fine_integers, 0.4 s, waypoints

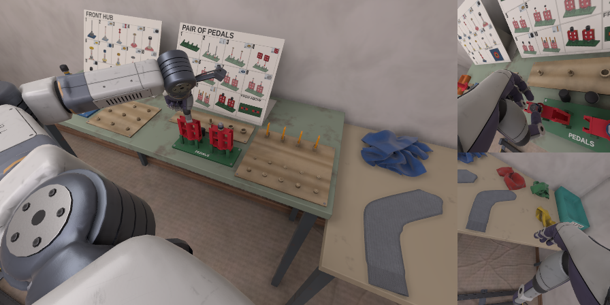R 426 -441 254, 0 0 -100, 100 0 0, 96, tips 15 -12 123, 21 106 124, 4 106 125, -13 107 122, -28 104 102. L 393 561 113, 0 0 -100, -43 -90 0, 10, tips 17 -29 106, 18 -65 108, 7 -43 74, -10 -40 66, -21 -39 59. Base. Head 47 46. Camera 106 59 534, 47 51 -72, 74 -68 0
42630,-44083,25355,-22209,-22210,12,9600,1497,-1204,12306,2110,10565,12424,396,10633,12532,-1253,10668,12163,-2814,10436,10223,39324,56070,11264,-30639,6914,-60,1049,1735,-2859,10649,1777,-6493,10767,665,-4322,7368,-972,-4046,6590,-2126,-3852,5919,0,0,0,8276,8000

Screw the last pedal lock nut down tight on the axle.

42534,-44047,25413,-22214,-22216,2,9600,1492,-1200,12307,2112,10562,12425,393,10631,12533,-1256,10666,12164,-2816,10434,10224,39239,56115,11281,-30636,6953,-45,321,1735,-3359,10649,1773,-5902,10775,665,-4409,7299,-975,-4055,6623,-2063,-3868,5882,6,10,1,8274,8000
